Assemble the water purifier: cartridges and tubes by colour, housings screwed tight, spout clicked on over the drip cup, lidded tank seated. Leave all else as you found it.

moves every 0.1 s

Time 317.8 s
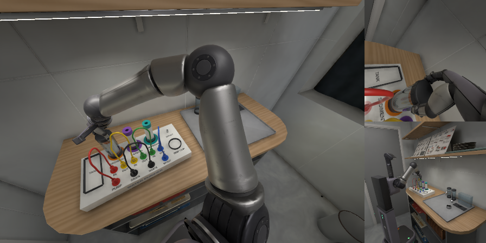C545 R421596325500600500417500556049t509509604i521570605m507572605r492536547e510524303 E457545

R502500501500519500500t512542485m497476493
R503500502500515499500
R501499500500496500500t518542486m496475493
hold
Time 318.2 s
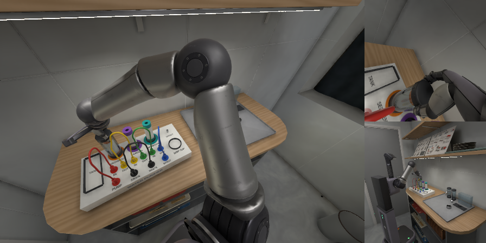C545 R421596325499600500425499567048t504510604i523569605m507573605r492536547e508521299 E457545

R502499500500493500500t521542485
hold
hold
R500499498500500500500
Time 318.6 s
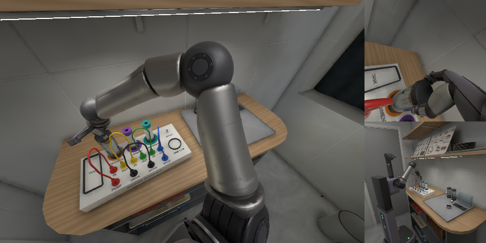C545 R421596324499600500420499560049t508509604i522569605m505572605r492536547e509523301 E457545

Rt518543484i495476495
hold
Rt519543484
R500499498500500500500
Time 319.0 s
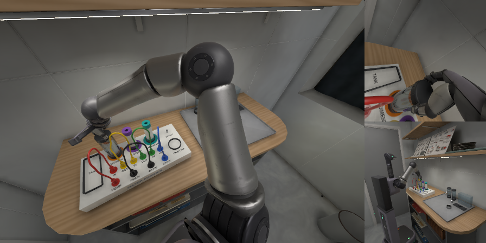C545 R421596324499600500419499558049t509509604i521570605m505572605r492536547e509523302 E457545

hold
hold
hold
R500499499500504499500t514534491i497481497m499482496
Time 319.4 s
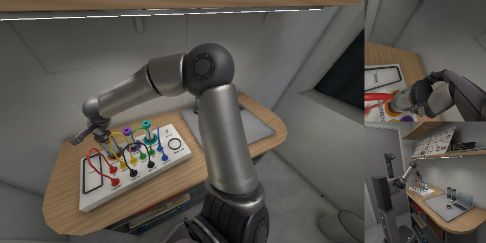C545 R421596324499600500418499557049t510509604i521570605m505572605r492536547e510523302 E457545

R501499499501505499500t506512499i498494499m500494499
R501499500501504499500t500499500i500501500m500501500
R501499500501502499500t501498500i500502500m500502500
R501499501500500499500t501497500i500503500m500502500
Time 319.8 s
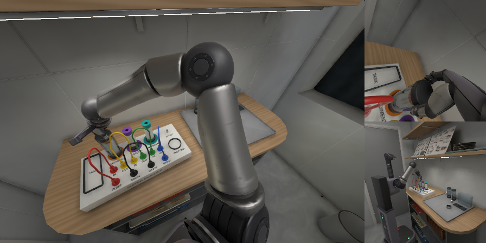C545 R421596325500600500419499559054t509507604i522572605m505574605r492536547e510523302 E457545

R501499501500498499500t501496499i500504500m500503500
R501497501500498499500t502488499i499512500m500511500r500499504
R500493500500498499500t502493500i498508500m500508500
R502481500t502491500i498508500m500511500r500499505
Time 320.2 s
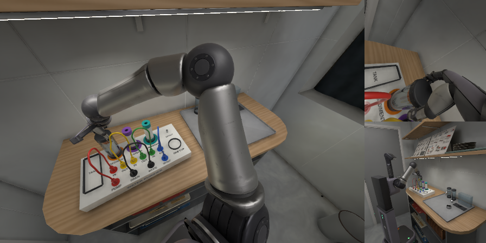C545 R421595325501600500418500557072t511498604i521582605m505583605r492535550e510524303 E457545

R506472504m500505500r500499505
R523473518500501500500i500501500m500501500
R541481533500503500500t500500501m500497500e543504512
R556491546500504500500r500500501e553510516
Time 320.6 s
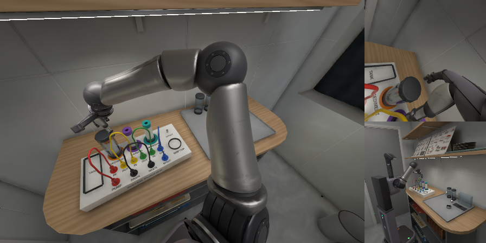C545 R427588330501600500418501558080t512493604i520585606m505586605r492534555e518523305 E457545

R563496552500505500500e557515517
R565499554500505500500e557519515
R565499553501505500500e555522513
R565500553501505500500e552525510
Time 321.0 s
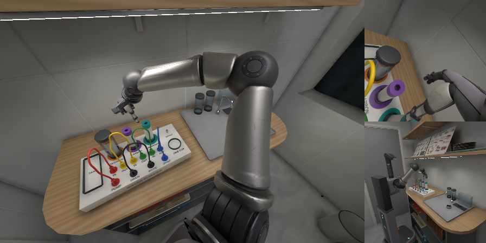C545 R447587347500600500422500562078t512494605i520585605m505585605r492534555e536529309 E457545

R565500553501505500500e548528508
R565501554500505499500e543530507
R565501554500505499500
R565502554500505499500
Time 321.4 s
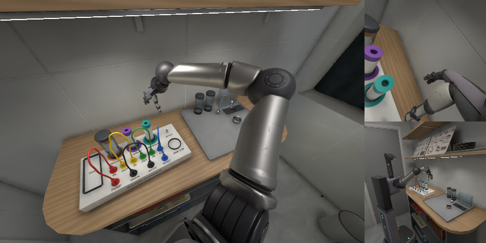C545 R468587364500600500425500566078t512494605i520585605m505585605r492534555e550538312 E457545

R565502554500505500500
R565503554501505500500
R565504554501505500500e516526506
R565505554501505499500e509524507
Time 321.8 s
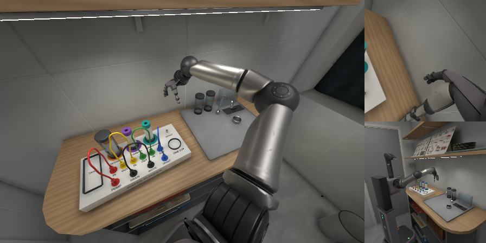C545 R489588382500600500429500570078t512494605i520585605m505585605r492534555e558547313 E457545

R565505554500505499500
R565505555500505499500
R565505554501505499500
R562508551501505500500
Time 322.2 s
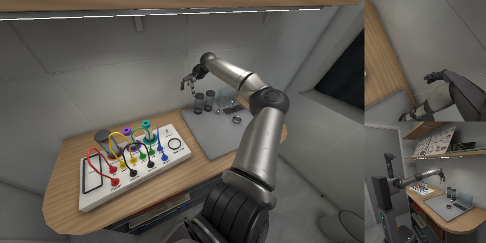C545 R510589400500600499433501574078t512494605i520585605m505585605r492534555e557552316 E457545

R556512546501505500500
R542517534
R527520522502503499500
R513515511
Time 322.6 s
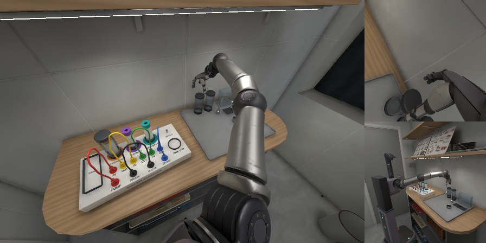C545 R525595412500600499436501576078t512494605i520585605m505585605r492534555e548557322 E457545

hold
R502502500
hold
hold
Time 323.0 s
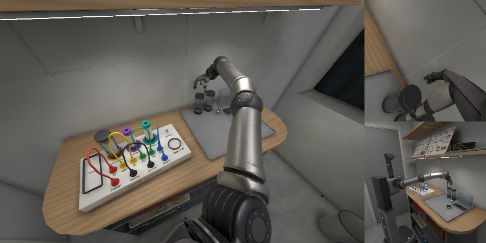C545 R526597413501600501436500577078t512494605i520585605m505585605r492534555e547558323 E457545

hold
R500509498t501504500i500495500m500496500
R500518498
R500526498t500504500m500496500
R500525498t500503500i500496500m500495500
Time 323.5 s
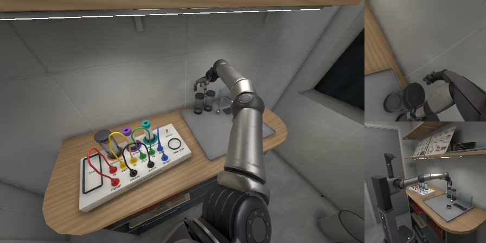C545 R527601413501600501436500577069t513498605i520580606m505581605r492534555e549560323 E457545

R500517498t500504500i500496500
Ri500496500m500495500
Rt500503500i500496500m500495500
R499500498t500503500i500496500m500495500
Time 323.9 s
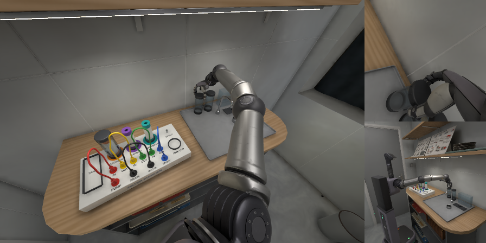C545 R527606413501600501436500577060t513502605i520575606m505575605r492534555e550561323 E457545

Rt500503500i500496500m500495500
Rt500503500i500496500m500495500
Rt500503500i500496500m500495500
Rt500498500i500496500m500500499
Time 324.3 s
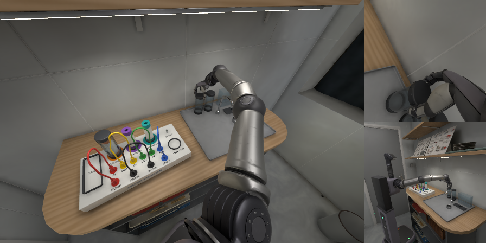C545 R527606413501600501436500577053t513504605i520570606m505570606r492534555e550561322 E457545

Rt500505500i500498500m500497499
Rt501520498i499492499m500491498r500500498
Rt502533494i499487498m500485497
Rt502535493i499484498m500484496r500500497
Rt502535492i498481497m500481495
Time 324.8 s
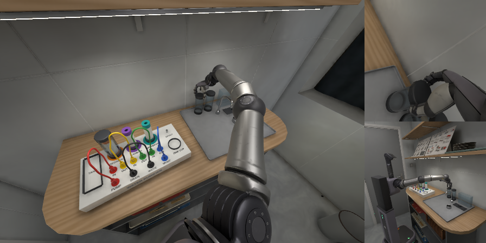C545 R527606413501600501436500577050t513507605i520569605m505570605r492534552e550561323 E457545

Rt502535492i498481497r500500498
R499499499r500500498
Rr500500498
hold
Rr500500498
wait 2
R499488498500499500500r500501499
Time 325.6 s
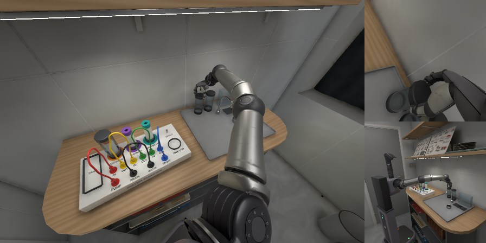C545 R526606413501600501436500577049t513507605i520569605m505569605r492534549e550561323 E457545

R497475496500498500500
R488459489500491500500
R478448479500483500500
R468442470500474500500t503536491r500501499
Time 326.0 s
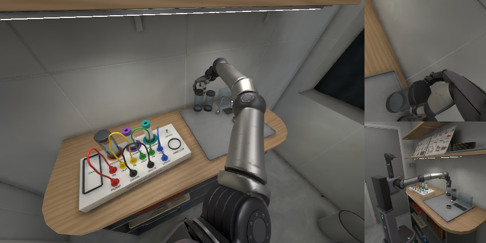C545 R524596411501600500431500572049t513507605i520568605m505569605r492535548e549558322 E457545

R461440464500468500500
R457441460500465500500
R454443458500464500500
R451448454500463500500
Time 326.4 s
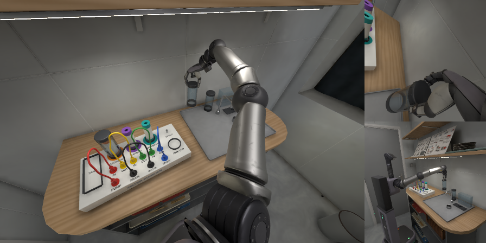C545 R511578400501600501410500543049t513507605i520569605m505569605r492536547e545550321 E457545

R448454452500463500500
R446463449499462500500e480487499
R443470447499462500500
R441480445499462500500
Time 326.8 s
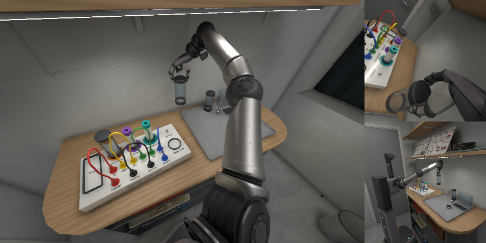C545 R494565384501600501400501503049t513507605i520569605m505569605r492536547e539545320 E457545

R440487444500463500500
R439493443500464500500
R439496443500465501500
R439498443499465500500
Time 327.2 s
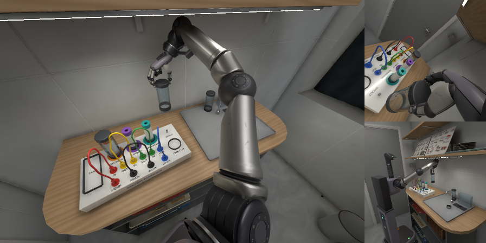C545 R475562367501600501407501463049t513507605i520569605m505569605r492536547e533542319 E457545

R439499444499465500500
R439499444499465500500
R439499444500465500500
R443500446500467501500
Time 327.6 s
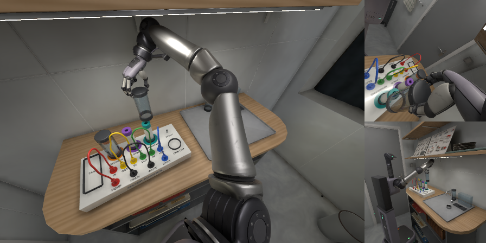C545 R455562350501600500428501430049t513507605i520569605m505569605r492536547e520540319 E457545

R448500451500470501500
R461502462500477501500
R474504474500485500500
R486504486500492500500
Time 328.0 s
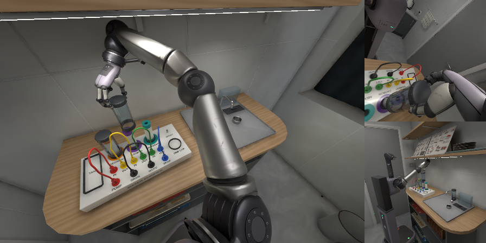C545 R442563337500600501451501413049t513507605i520569605m505569605r492536547e507540316 E457545

R494502493
hold
hold
R499499498500500500500
hold
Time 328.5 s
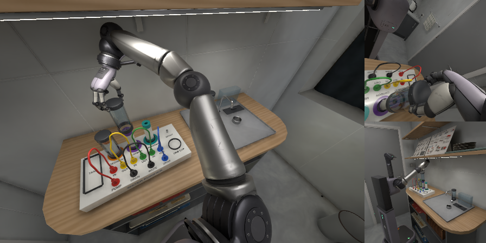C545 R440564335500600500454500411049t513507605i520569605m505569605r492536547e505540316 E457545

hold
hold
R500509498
R500520498499500499500e508509508
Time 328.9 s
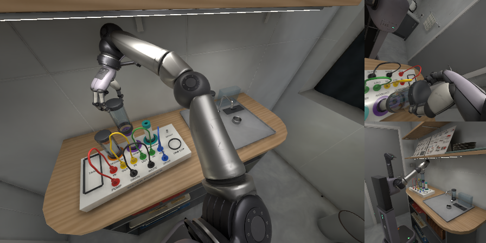C545 R440565335500600500454500411049t513507605i520569605m505569605r492536547e505540316 E457545

R500535498
R500544499
R500548499
R501548498
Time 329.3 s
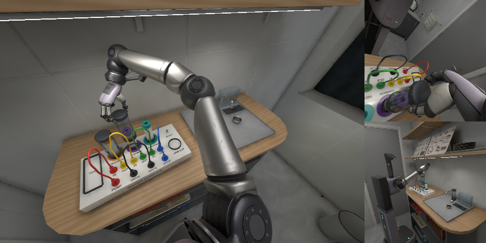C545 R439579335501600499454500411049t513507605i520569605m505569605r492536547e509545319 E457545

R500540498
R500532498
R500522498
R500516498
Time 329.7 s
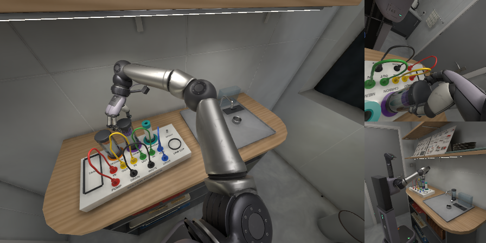C545 R440590335501600499454500411049t513507605i520569605m505569605r492536547e512548322 E457545

R500512498
R500509498
R500506499
R500503499
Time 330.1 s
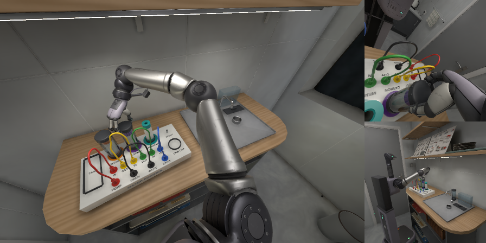C545 R439593335501600499454500411049t513507605i520569605m505569605r492536547e512549322 E457545

hold
hold
R501500499501521500500t504541488i498479496m499478494
R500500499501542500500t504543487i498478495
R501500500501560500500m499477493
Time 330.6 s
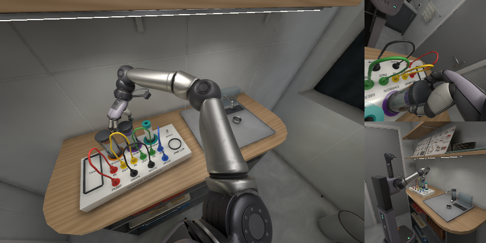C545 R440593335501600501440501420049t513507605i520569605m505569605r492536547e517548323 E457545

R501501500500566500500
R501501500499568501500e541468481
R500501500499569501500i498477495
R500501499500569501500
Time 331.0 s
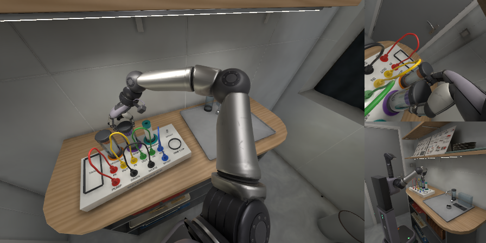C545 R439593335501600500402501480049t513507605i520569605m504569605r492536547e530538318 E457545

R501502499500569500500t503533492i498483497m500482495
R502502499500569500500t501512499i499494499m500494499
R503501501500566500500t500499500i500501500m500501500
R503500501500548501500t501498500i501502500m500502500
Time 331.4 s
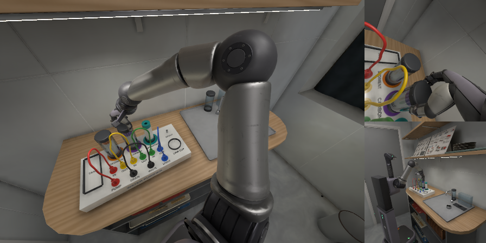C545 R439593335501600500414501551052t511506604i520570605m504571605r492536547e519516295 E457545

R503500500501526500500t502497500i500503500m500502500
R503500500501508500500t501496500i500503500m500503500
R503500501500496500500t500492499i500510500m500509500r500499504
R501500499500476500500t500495500i500510500m501509500
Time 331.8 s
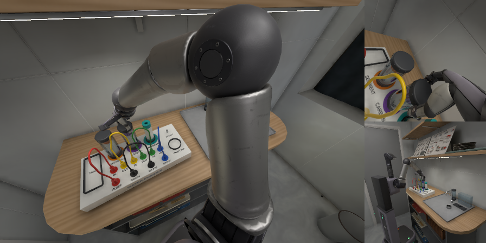C545 R440593335500600500427500568062t513501604i520576605m504576605r492536548e512513285 E457545

R498500497499455500500t500498500i500505500m501504500r500500505
R499500498500439500500i500498500m501498500r500499505
R501499502500432501500t500502500
R502498503501430502500
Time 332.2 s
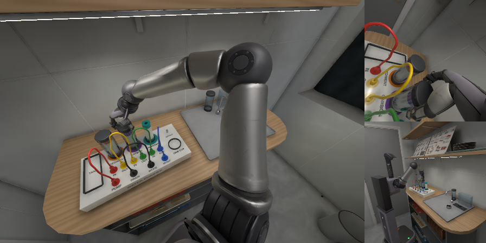C545 R439594334502600500402502519067t513499604i520579605m505579605r492534554e528527309 E457545

R502497502501429502500r500500501
R501498501500429502500
R501498500500429501500
R500499499499428501500
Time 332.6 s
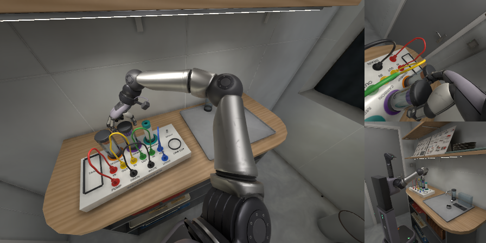C545 R440593335501600501417501445065t513501604i520579605m505578605r492534555e525545322 E457545

R500499498500428501500t500505500i500495500m500496500
R500500498500428501500t500506500m500495500
R500499498500432501500t500506500i500495500m500495500
R500499498499451500500t500504500m500498500
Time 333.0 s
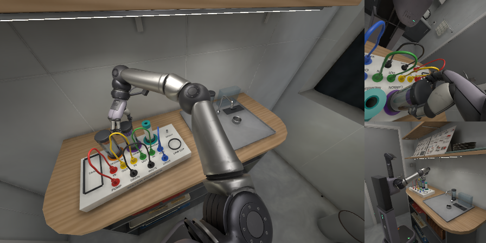C545 R440594335500600501480501402056t513506604i520574605m505574605r492534555e505552322 E457545

Rt501517499i499491500m500492499r500500499
Rt501528496i499486499m500487498r500500497
hold
Rt500522496i499489499
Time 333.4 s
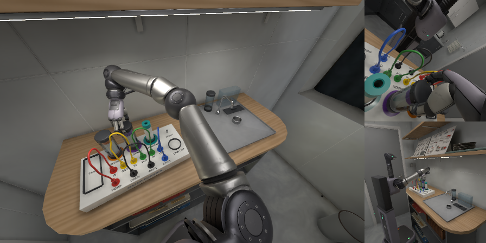C545 R440593335500600499504499400050t514508605i520571605m505571605r492534553e498554319 E457545

Rt500517498i499493500m500493499r500500498
Rt500512499i499495500m500495500r500500498
Rt499509500i500496500m500496500r500500498
R500499498501513500500t499506500i500498500m500497500r500500498
R500499498501534500500t499505500m500498500r500501499
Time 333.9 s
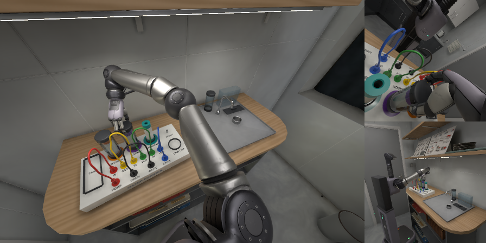C545 R440593335501600500501500400052t513507605i520571605m505572605r492534550e498553320 E457545

R500499498500554500500i500499500e557488512
R500499498500566500500t501509500i499497500m500497500
R500499498499571500500t501512499i499495500m500495499r500501499
R499499498500572500500t502513499i499494500m500493499
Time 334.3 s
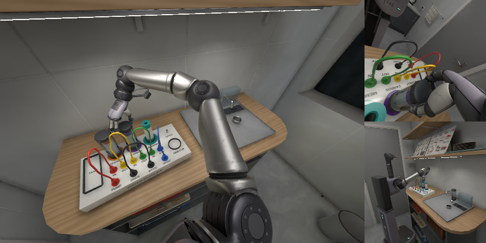C545 R440593335501600501442501419052t512508605i520572605m505573605r492535549e517548323 E457545

R499499498500572501500t502512499r499501498
R499500498500572501500t502510500i499495500m500494500
R499500498500572501500t501508500m500495500e523451466
R499500498499572501500t501507500i500496500
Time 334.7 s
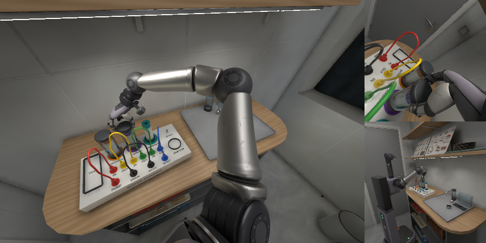C545 R439593335502600501401502485051t513508605i520572605m505573605r491536547e530537317 E457545

R499500499499572501500t501504500i500498500m500498500
R500500500500572501500t501500500i501500500m500500499
R501499502501560500500t501499500i500502500m500501500
R502499502502536500500t501497500i500503500m500502500
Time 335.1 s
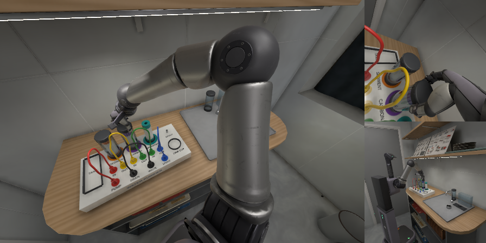C545 R439594334501600499418501557054t512507605i521573605m506575605r491536547e518515293 E457545

R502499502501503500500t501496500i499504500m500503500
R501500501500470500500t500494500i499505500m500504500r500499502
R500500499499447500500i500503500r501498505
R500499500500435501500i500501500m500501500r501498506
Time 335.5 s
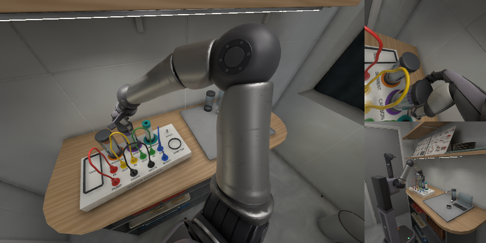C545 R439594334501600499411501546064t513502605i520578605m506579605r491535549e523519299 E457545

R501498502501431501500r500499505
R502498503501429502500r500500503
R502498502500429502500r500500502
R501498500500428502500
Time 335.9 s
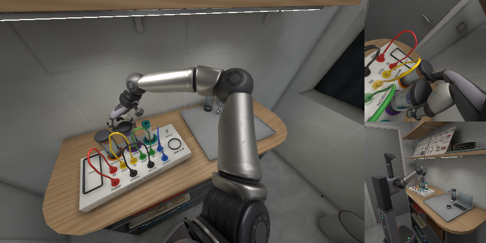C545 R440594335502600500404502471065t513501605i520578605m506579605r492534555e530542320 E457545

R500499499500428501500
R500499498500428501500
R500500498500428501500t500503500i500496500m500495500
R500499498500428501500
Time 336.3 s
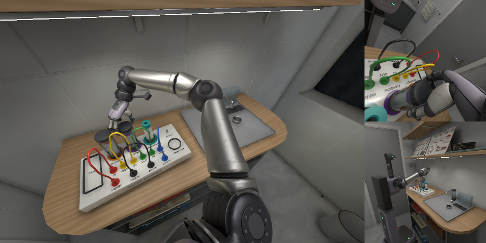C545 R440594335501600501453501412063t513501605i520577605m506578605r492534555e513550323 E457545

R500499498499441500500t500503500i500496500m500495500
R500499498500463500500t500503500i500496500m500496500
Rt500503500
Rt500503500
